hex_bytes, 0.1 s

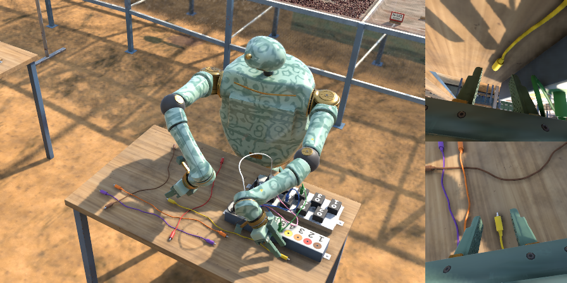R -103 1280 1361, -54 76 36, 55 0 83, 44. L 280 1299 1110, 60 76 -26, 40 -1 92, 44. Base. Camera 1341, 2 61 80, 100 -4 0

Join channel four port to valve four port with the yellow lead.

8008008008008008009907E680281E8008008009AA800800800
